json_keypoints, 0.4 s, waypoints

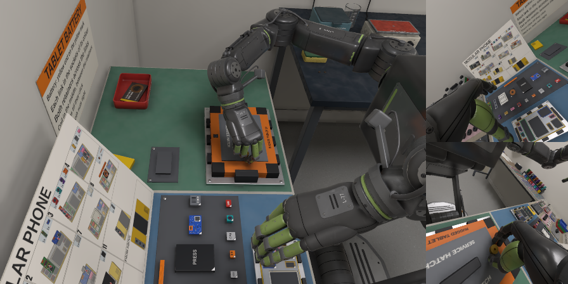R 425 -60 42, 0 0 -100, -53 85 0, 26, tips 15 26 124, 23 67 126, 7 67 125, -10 40 66, -21 39 60. L 409 296 248, 0 0 -100, -100 0 0, 96, tips 15 12 123, 21 -106 124, 4 -106 125, -13 -107 122, -28 -104 102. Base. Camera 575 534 710, -7 -68 -73, -100 3 7
{"right": {"points": [425.4, -60.5, 162.3, 437.1, -79.8, 42.3, 412.9, -40.9, 42.4], "thumb": [15.4, 26.2, 124.5], "index": [23.3, 67.2, 125.6], "middle": [6.6, 66.8, 124.9], "ring": [-9.6, 40.4, 65.8], "little": [-21.2, 39.0, 59.7]}, "left": {"points": [409.1, 296.3, 367.8, 351.0, 296.0, 247.9, 467.0, 296.0, 247.8], "thumb": [15.1, 12.0, 123.1], "index": [21.1, -105.7, 124.2], "middle": [4.0, -106.2, 125.3], "ring": [-12.5, -106.9, 121.5], "little": [-28.1, -104.4, 102.2]}, "base": [0.0, 0.0, 0.000]}

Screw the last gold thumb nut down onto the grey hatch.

{"right": {"points": [423.1, -60.4, 161.7, 445.7, -63.1, 41.7, 400.3, -56.8, 41.8], "thumb": [15.3, 26.4, 124.4], "index": [23.3, 67.1, 125.6], "ring": [-9.6, 40.1, 65.9], "little": [-21.4, 39.3, 59.5]}, "left": {"points": [409.3, 296.9, 367.6, 351.2, 296.4, 247.7, 467.2, 296.4, 247.5]}, "base": [0.1, -0.1, 0.000]}
